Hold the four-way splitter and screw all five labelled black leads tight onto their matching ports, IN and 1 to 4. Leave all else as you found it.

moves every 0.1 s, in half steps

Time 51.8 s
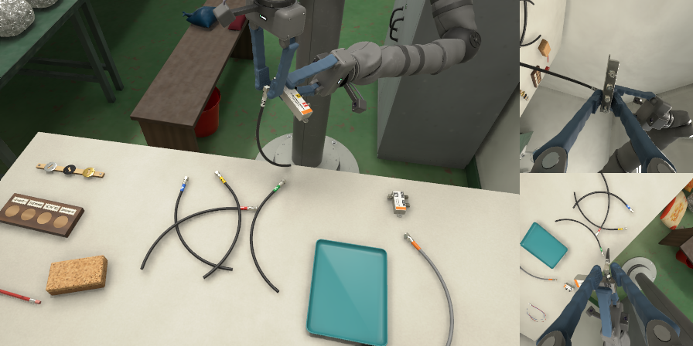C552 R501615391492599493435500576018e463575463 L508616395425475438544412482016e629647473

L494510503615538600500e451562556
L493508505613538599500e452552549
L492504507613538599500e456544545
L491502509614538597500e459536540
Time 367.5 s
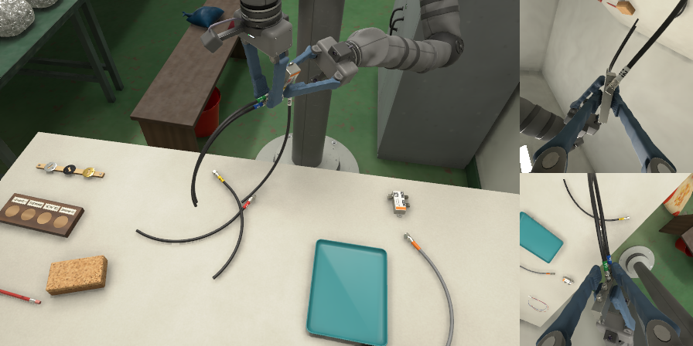C552 R500620391504600503436500577021e466580462 L507615395424487436552547429016e622654478

L507508490588514575500e458534537
Le475520523
hold
hold
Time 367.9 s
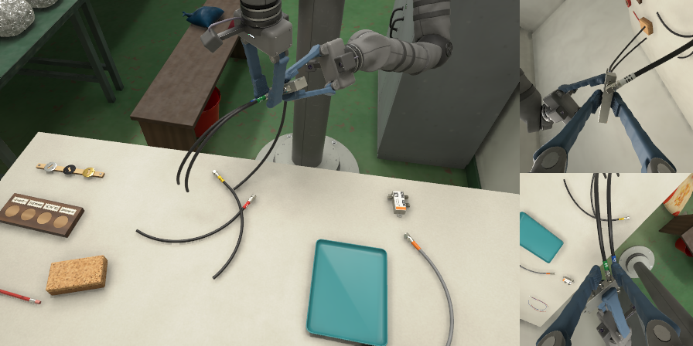C552 R500620391504600503436500577021e467580462 L508616394424487436533577445016e618658483

hold
hold
hold
R500500500500500500486
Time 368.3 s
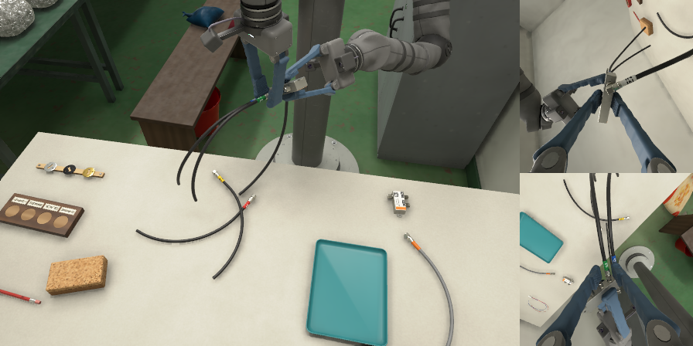C552 R500620391504600503436500577021e467580462 L508616394424488436533577446016e617658483

hold
L500498500
hold
hold
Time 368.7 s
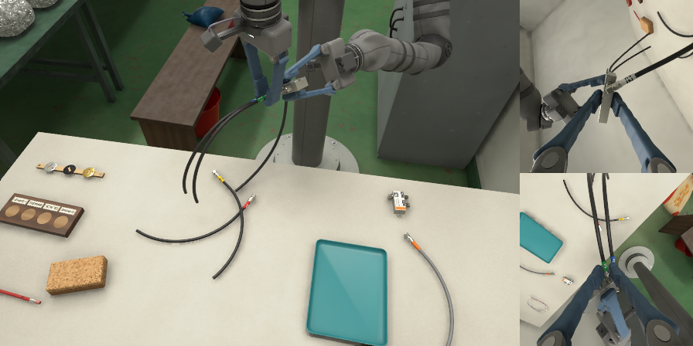C552 R500620391504600503436500577011e467580462 L508616393425487436533577446016e617658483

hold
R501500498500500500496
hold
hold
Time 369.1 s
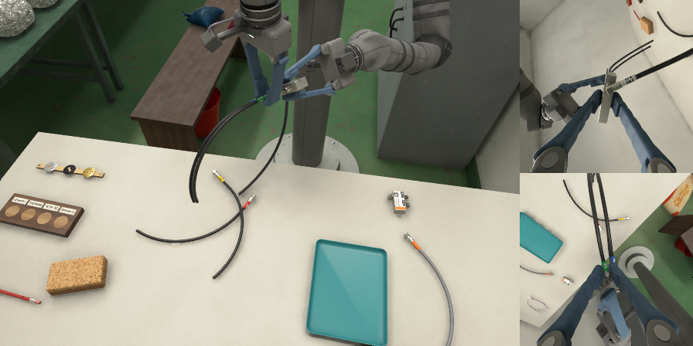C552 R500620391504600504436500577011e467580462 L508616393425487435533577446016e617658483

L497496505478498482500
R502500501 L494492508442492452500
L491490513408486421500
L489490517384482402500
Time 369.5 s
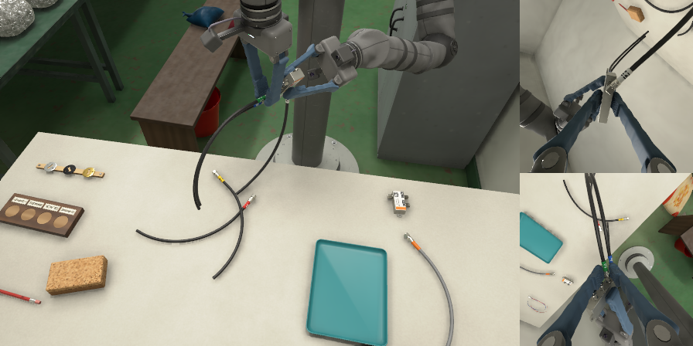C552 R500620391503600503436500577011e467580462 L508615395425487436552548430016e620656480

L486494518374482395500
R503500499 L487498516371482393500
L485504515371482393500
L486508513373480394500
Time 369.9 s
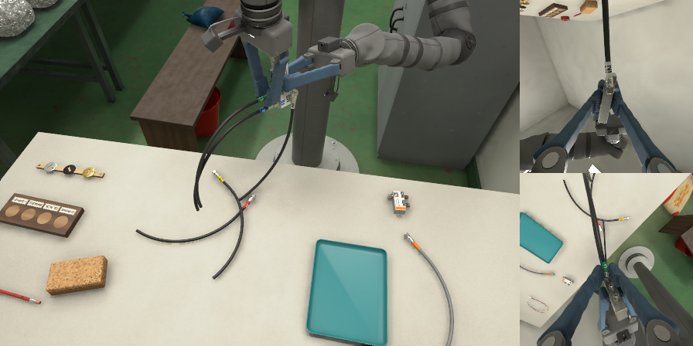C552 R500620391504600503436500577010e467580462 L505615397424487436563464432016e627649473

L491508509395482412500
R500500500501500498497 L495506504431488442500
R500500500500500500497
R499500502500500500497
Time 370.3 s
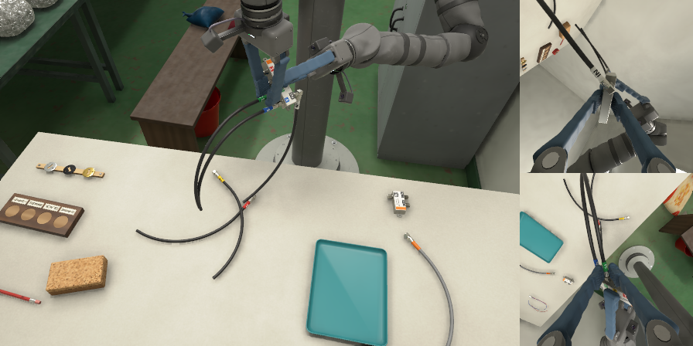C552 R501619391504600503436500577010e467580462 L504616398424487437549424457016e631643468

R497502501500500500497
R499502502500500500497 L501498498
R497502501500500500497
R499502502500500500497
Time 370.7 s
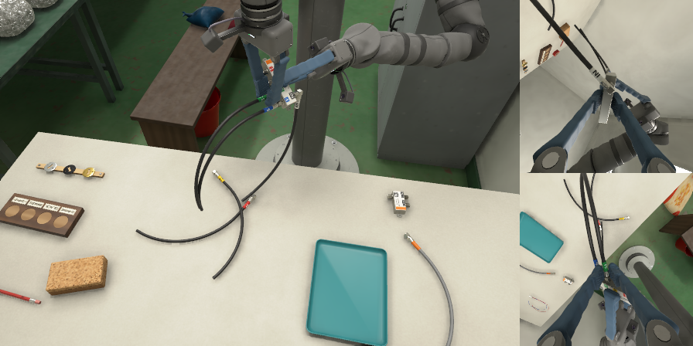C552 R501619391504600503436500577010e467580462 L504616399424487437548423458016e631642468

R499502502500500500497
R498502499500500500497
R500502500500498500497
R498502499500498500497
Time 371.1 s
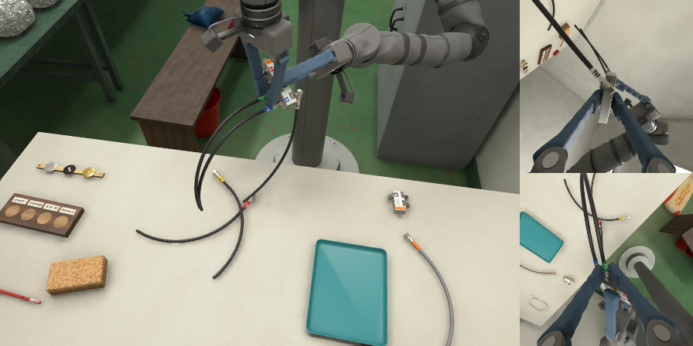C552 R501620391504600503436500577010e467580462 L504616398424488437548423458016e631642468

R499502502502500501497
R499502502502500501497
R499500502502500501497
R499500502500500500497
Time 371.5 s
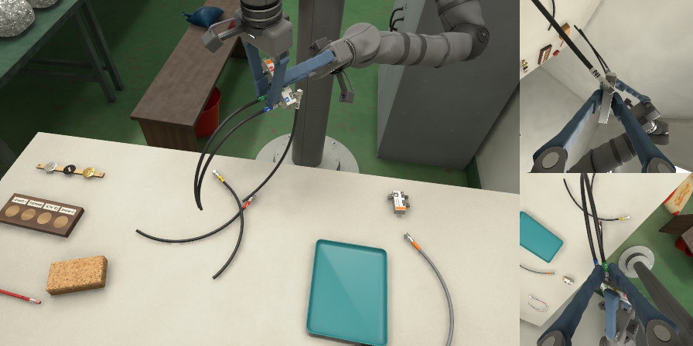C552 R501620391504600504436500577010e467580462 L504616399424488437548423457016e631642468

R497500501500500500497
R497502501500500500497
R497502501500500500497
R498502499500500500497
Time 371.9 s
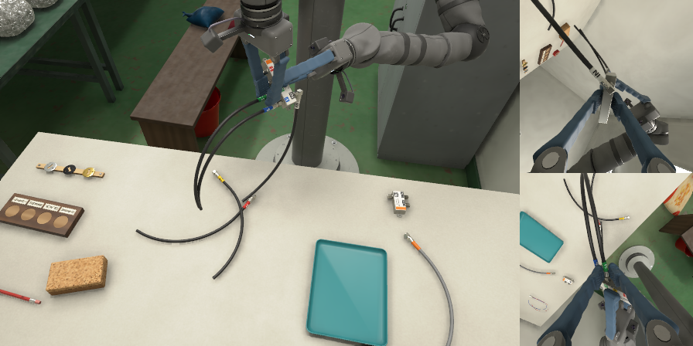C552 R501619391504600503436500577010e467580462 L504616399424488437548423457016e631642468

R499502502500500500497
R499502502500500500497
R499502502500500500497 L501498498
R499502502500500500497
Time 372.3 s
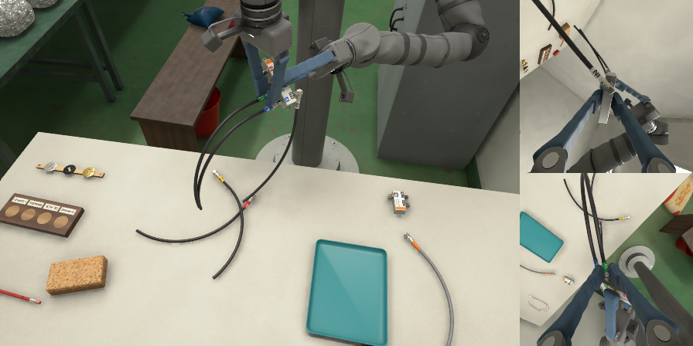C552 R501619391504600503436500577010e467580462 L504616399424488437548423457016e631642468

R500502500500500500497
R500502500502500501497
R500502500502500501497
R500500500500500500497
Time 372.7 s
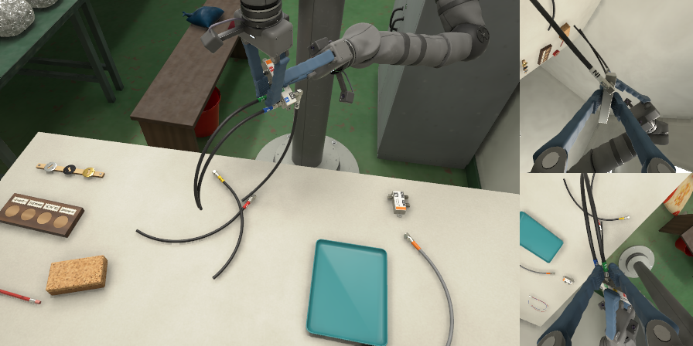C552 R501620391504600504436500577010e467580462 L504616398424488437548423457016e631642468

R499500502500500500497
R497500501500500500497
hold
hold
hold
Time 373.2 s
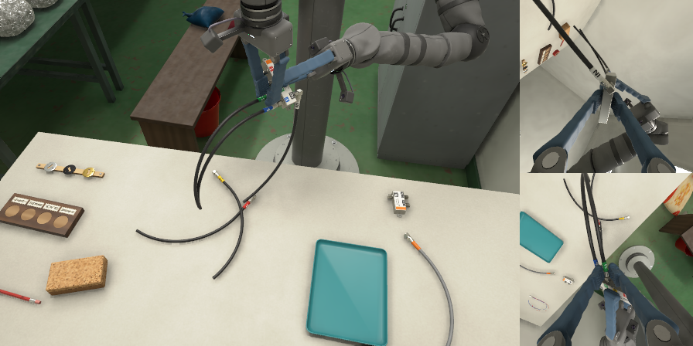C552 R501619391504600504436500577010e467580462 L504616398424488437548423457016e631642468

R499502502500500500511
hold
hold
hold
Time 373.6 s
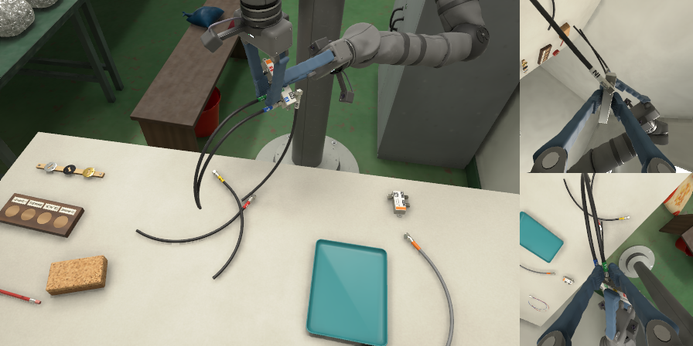C552 R501619391504600503436500577010e467580462 L504616399424488437548423457016e631642468

hold
L496496503499502502500
hold
hold
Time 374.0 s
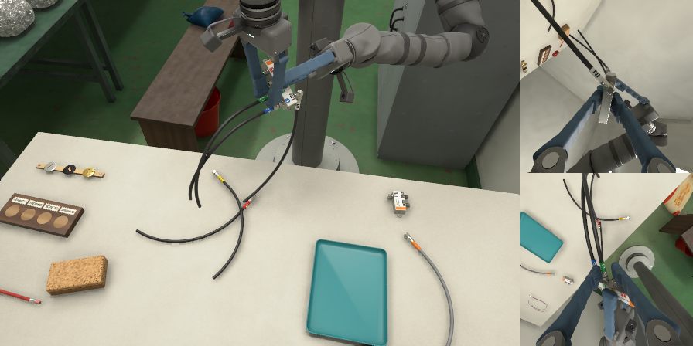C552 R500619391504600503436500577021e466580462 L505616398424488436548423457016e631642468

R501502498 L500494500517504515500
L504490497551510545500
L508488493587516576500
R500500500 L510490489611518595500e469554543
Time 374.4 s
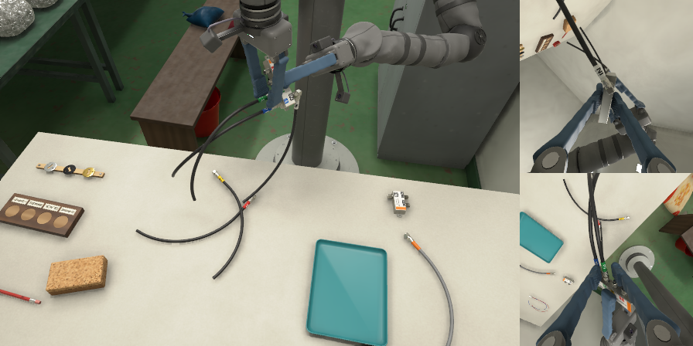C552 R500620391504600504436500577021e467580462 L505615398423488437557442442016e629644470

L515496483622520604500
L515498483626520608500
L515504483626520608500
R500500500 L513508484628520609500
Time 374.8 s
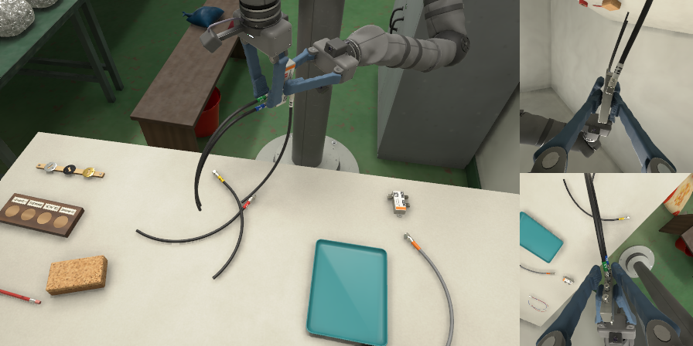C552 R500620391504600504436500577021e467580462 L507614395424487437560523423016e624653477

L509508487611516594500
L506506492575512564500
L505502496541506535500
L503500499515502515500
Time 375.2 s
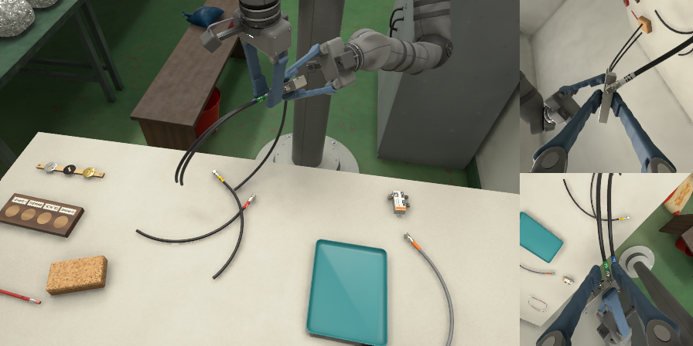C552 R500619391504600503436500577021e467580462 L508616394424488436535576444016e618658483

L500498500
hold
hold
hold
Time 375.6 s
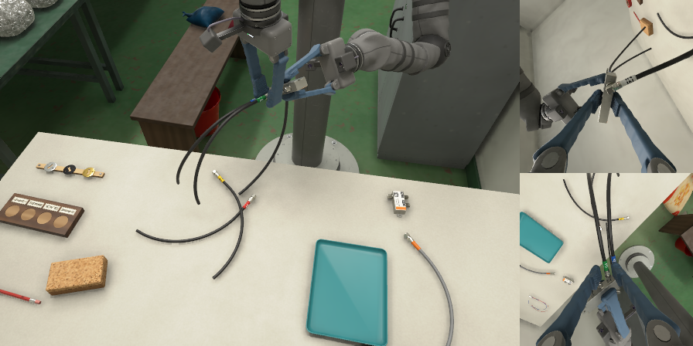C552 R500619391504600504436500577021e467580462 L508616394424488436533578446016e617659483

R500502500500500500486
hold
hold
hold
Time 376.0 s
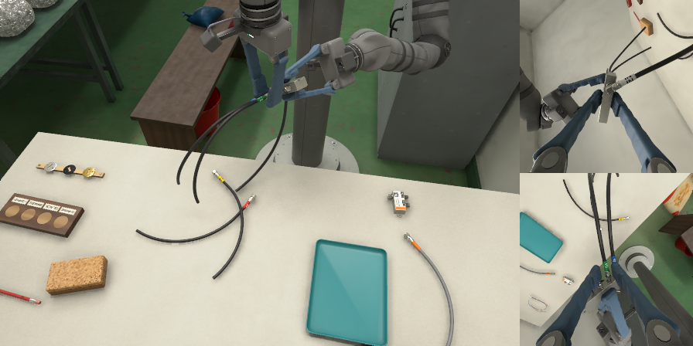C552 R500619391504600504436500577019e467580462 L508616394424488436533577446016e617659483

hold
hold
hold
R503500499500500500497
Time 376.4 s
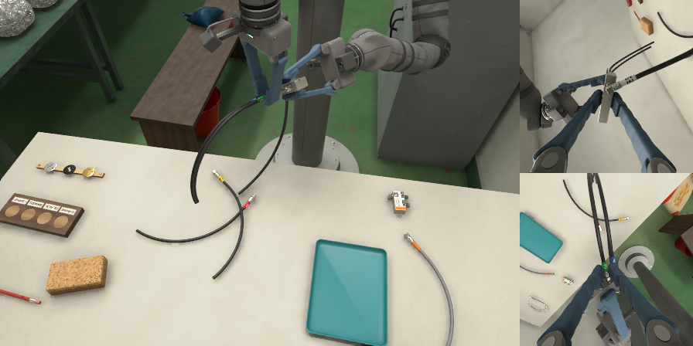C552 R500619391504600504436500577010e467580462 L508616394425487436533577446016e617659483

L499500502496500498500
L495496504466496474500
L493492510429490441500
L488490514398484414500
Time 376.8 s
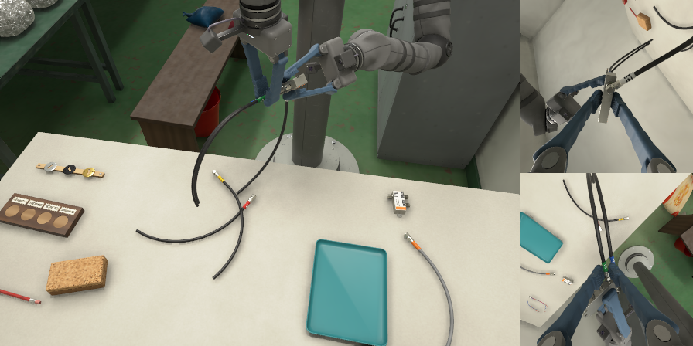C552 R500620391504600504436500577010e467580462 L508615394425487436542566438016e618658482

L487492516381482400500
L486496518374480395500
L487502516371480393500e554438444
L485506515371480393500e549432444
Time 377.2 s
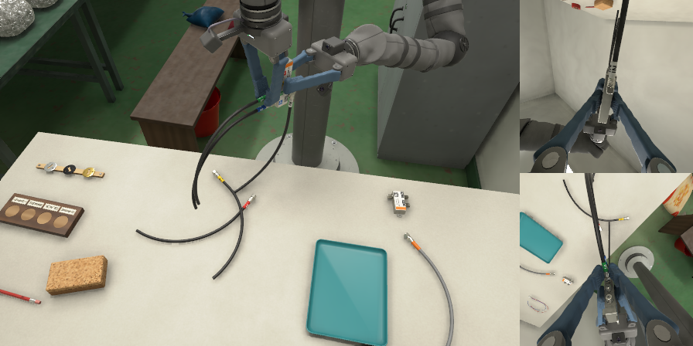C552 R500620391504600504436500577010e467580462 L506614397424487436565490425016e625651475

R502500501 L487510511376480395500e545430442
L492508507406486420500e533444458
L496504503443492450500e520464474
hold
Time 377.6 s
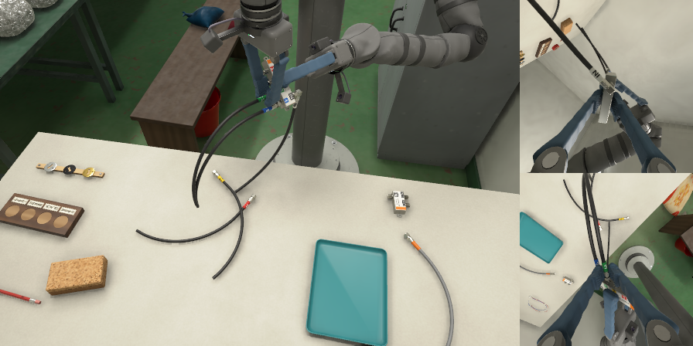C552 R500620391504600504436500577010e467580462 L504616398424487437551427454016e631642468

hold
hold
hold
hold
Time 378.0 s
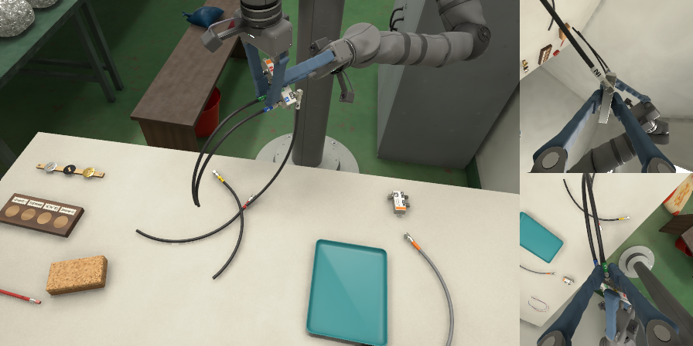C552 R501619391504600504436500577010e467580462 L504616399423488437547423458016e631641467

hold
hold
hold
hold
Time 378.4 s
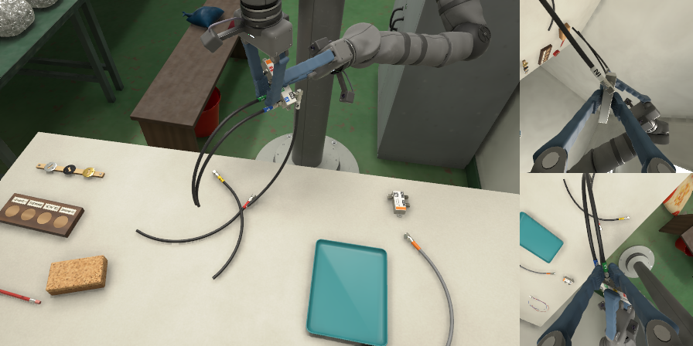C552 R501619391504600504436500577010e467580462 L504616399423488437547423458016e631641467

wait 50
R499500502500498500512
hold
hold
hold
hold
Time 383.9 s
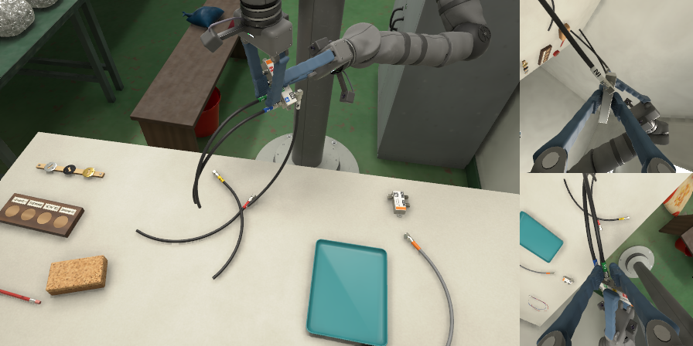C552 R500619391504600503435500576021e467580462 L505616398424488436547423458016e631641467

R500502500
hold
hold
R500502500503500499500 L499496502502500505500
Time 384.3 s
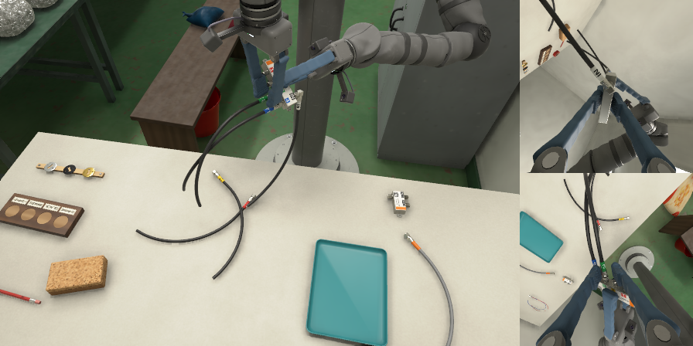C552 R500619391504600503435500576021e467580462 L505616398424488436548423457016e631641467

R502504501509500491500 L501494498526504524500
R504504502516500481500 L505492496554510548500
R504504502516500481500 L506490492580514568500
L509492491591516581500
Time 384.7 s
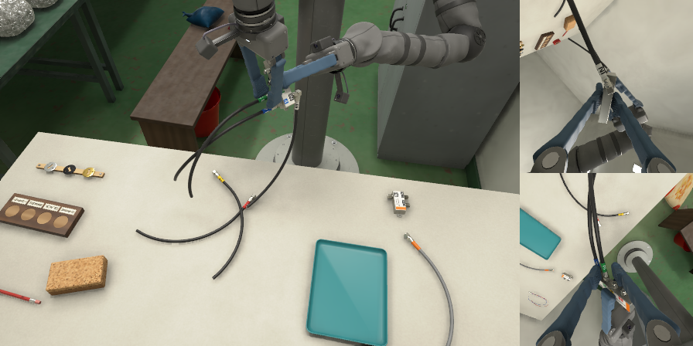C552 R500620391510599509435499576022e470579462 L505615398424488437558444441016e629645470

L511496488596516584500
L511498488595516583500
R500500500501500498500 L510498489573512563500
L505498494545506539500
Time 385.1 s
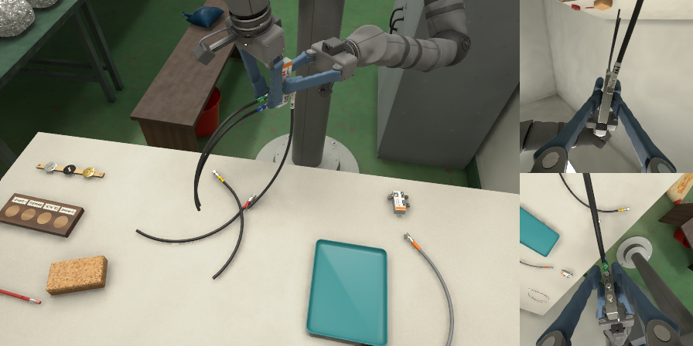C552 R501620391513598512435500576022e471578461 L506614396424487437563505423016e624652476

hold
hold
hold
hold
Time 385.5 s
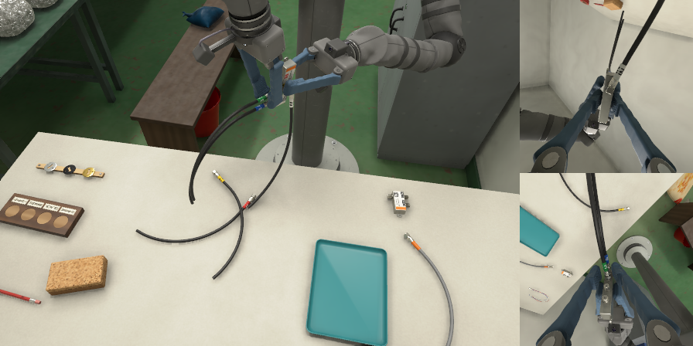C552 R501620391514598512435500576022e471578461 L507614396424487436562516423016e623653477

L500500500500502500500
hold
R500500500500500500478
L500500500500500500500
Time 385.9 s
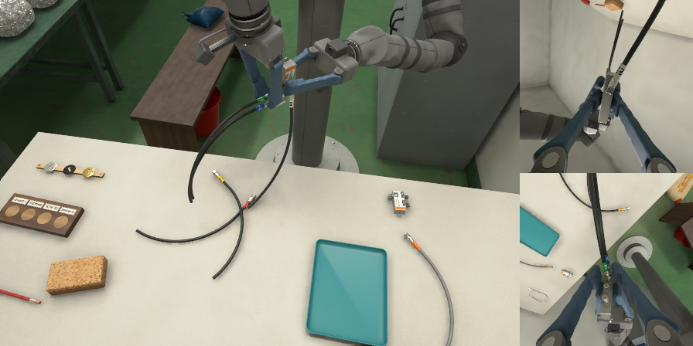C552 R501620391514598512435500576022e471578461 L507614396424487437561516423016e624653477

hold
hold
hold
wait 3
L500500500496500498500
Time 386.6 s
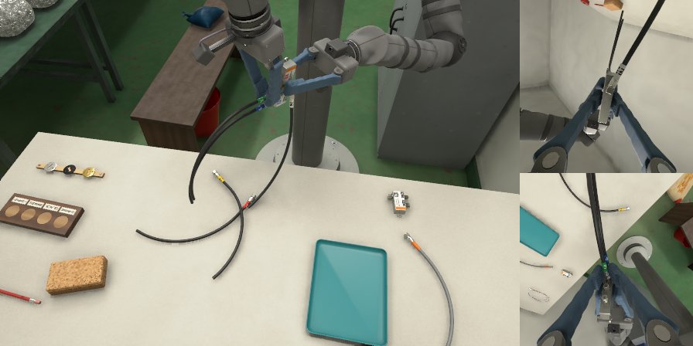C552 R501620391513598512435500576010e471578461 L507614395424487436562516423016e623653477

L498500504483498485500
L497500505465496471500
L496502507453494460500
L496502507447492455500
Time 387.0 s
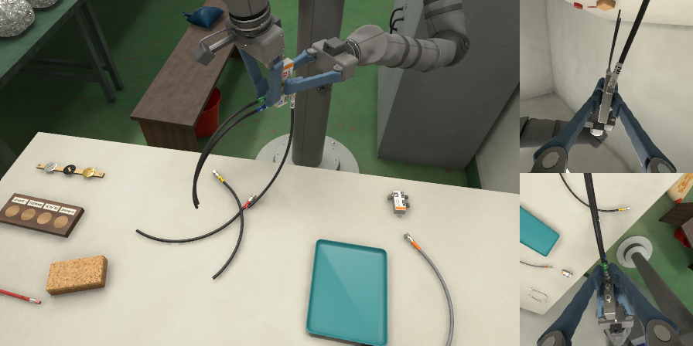C552 R501620391513598512435500576010e471578461 L506614396424487436564499423016e625651475

L496502507445492454500
L495504506445492454500e524468474
L495504506445492454500
L495504504448492457500
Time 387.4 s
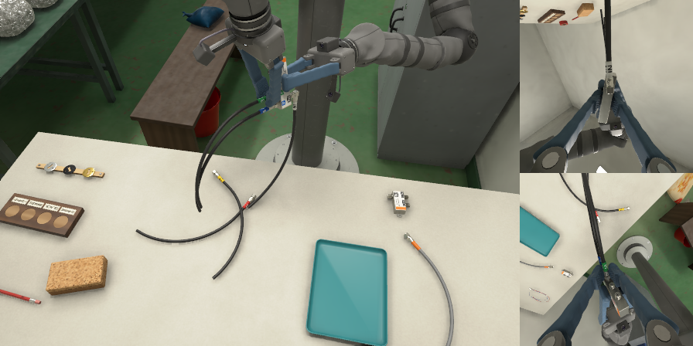C552 R501620391514598512436500576010e471578461 L505615397424488437563463432016e628647472

L498504504462494469500
L499502502478496482500
hold
hold
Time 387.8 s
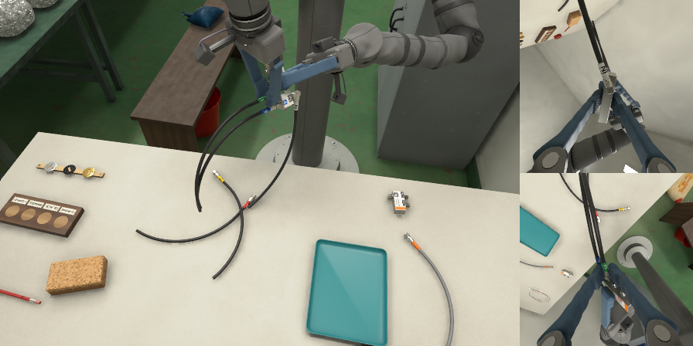C552 R501620391514598512436500576010e471578461 L505615398424487437558444441016e629645470

L503500499
hold
L503500499500500500500
hold
R499500502500500500512
hold
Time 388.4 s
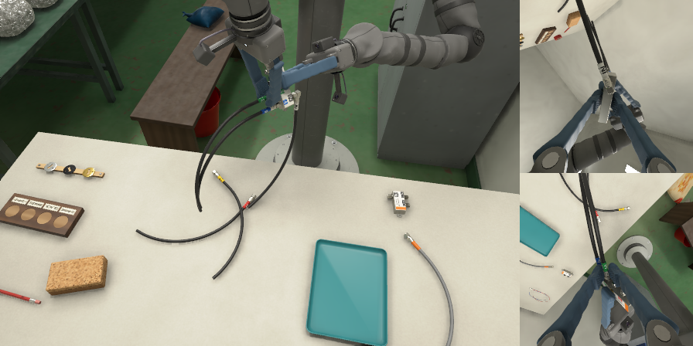C552 R501620391514598512436500576010e471578461 L505615398423488437558443441016e629645470

hold
hold
hold
hold
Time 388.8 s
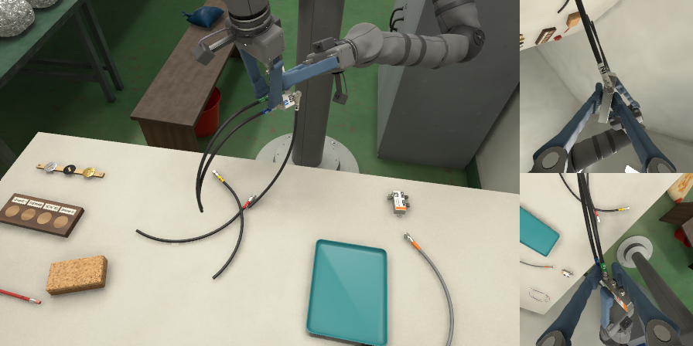C552 R501620392514598512436500577022e470578461 L505615398424488437558444441016e630644470

hold
hold
L501498498516502513500
R500500500499502502500 L505496496544508536500
L506494492571512559500
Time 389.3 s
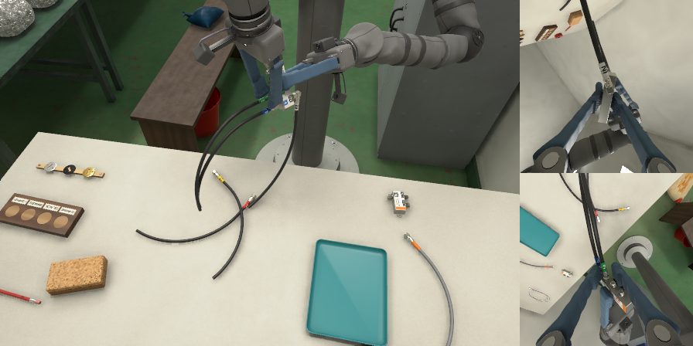C552 R501620392514598512436500577022e470578461 L505615397424488437560451437016e629645470

L510494489589514575500
L511496488597514582500
L512500486598514584500
L510502489584512573500
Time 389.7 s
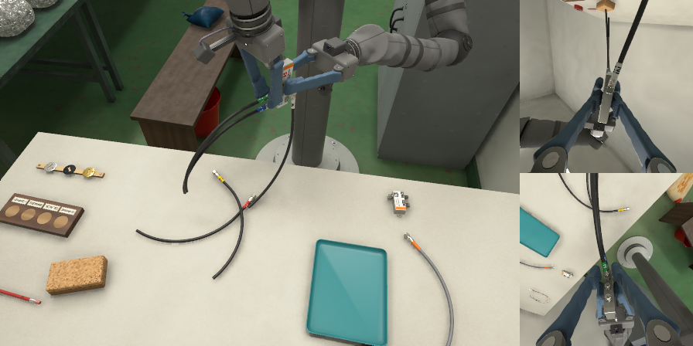C552 R501620392513599511436500577022e470578461 L507615396423488437562511423016e625651476

L506502492556508549500
hold
hold
hold
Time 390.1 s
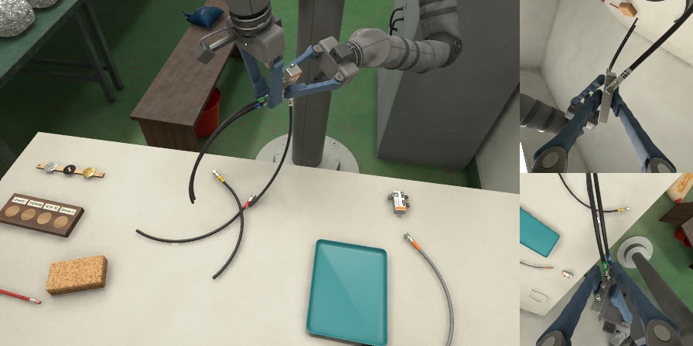C552 R501620392513599511436500577022e470578461 L508615395424487436554542427016e622655479

hold
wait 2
R500498500500500500478
L500500500500500500500
hold
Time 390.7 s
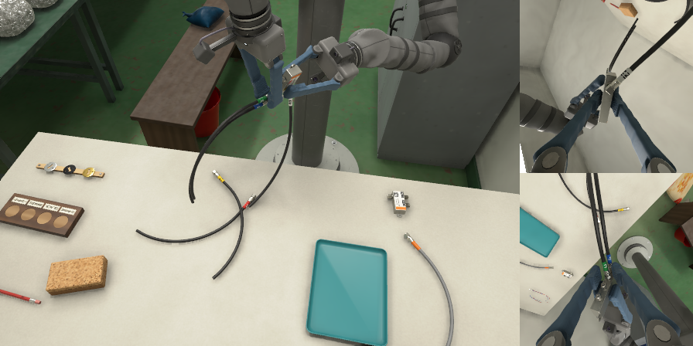C552 R501620392513599511436500577022e470578461 L507615395424487436554542427016e622655479

hold
hold
hold
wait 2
L499498502496500498500
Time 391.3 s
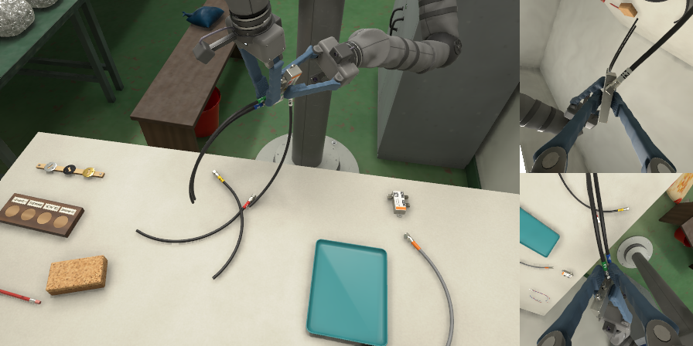C552 R501620392513599511436500577010e470578461 L508615395424488436554542427016e622655479

L498498504484498487500
L497496505470494475500
L495496506458492465500
L494498508451492459500
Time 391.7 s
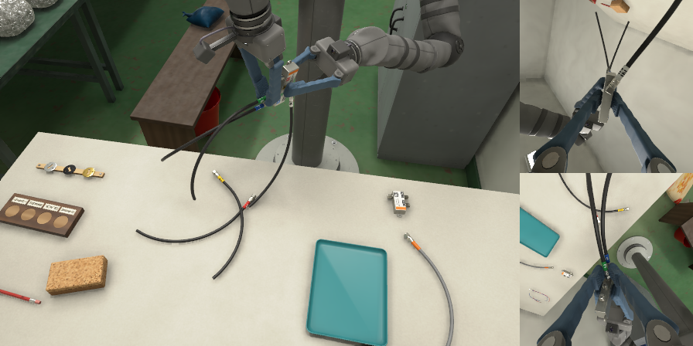C552 R501620392513599511436500577010e470578461 L507615395424488436560524424016e622654478

R500500500 L495498506450492458500
L495498506453494460500
L497500505467496472500
hold
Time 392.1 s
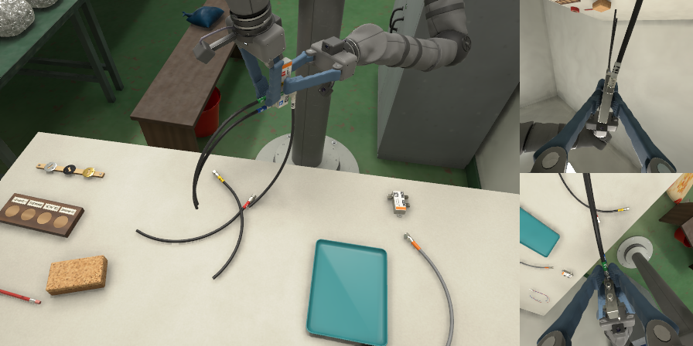C552 R501620392513599511436500577010e470578461 L506615396424488436565495424016e625651475

hold
L500500500496500498500
hold
hold
hold
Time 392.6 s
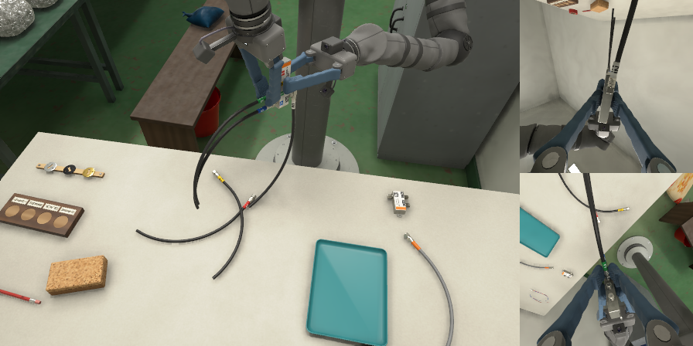C552 R501620392513599511436500577010e470578461 L506615396424488437564492424016e626650475

L499500502483496489500e508492493
L498500504470494475500e512484486
L497500505458492465500
L495500504451492459500
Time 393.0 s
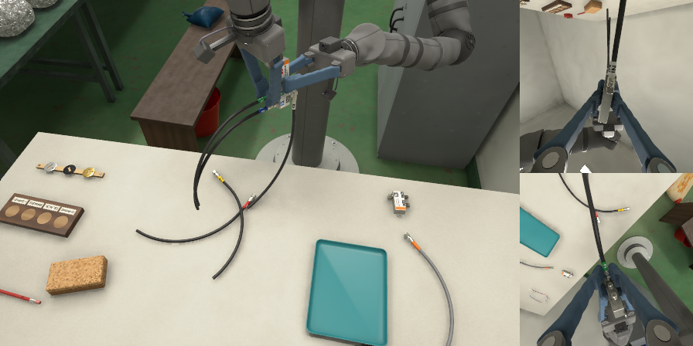C552 R501620392513599511436500577010e470578461 L506615397424488436565478427016e627649473

L495502504450492458500
L495502504450492461500
L498502504464494470500
hold
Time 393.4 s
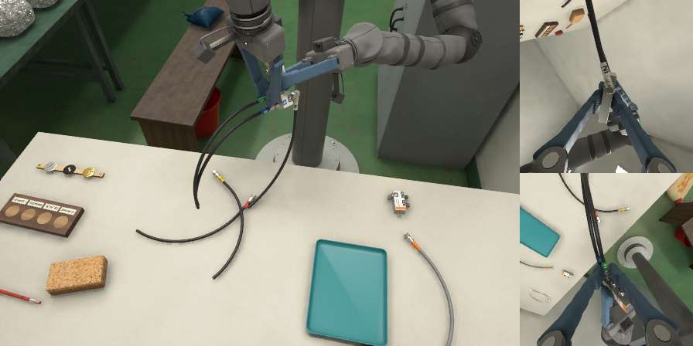C552 R501620391513599511436500577010e470578461 L505615398424488436560448439016e629646471

hold
hold
hold
hold
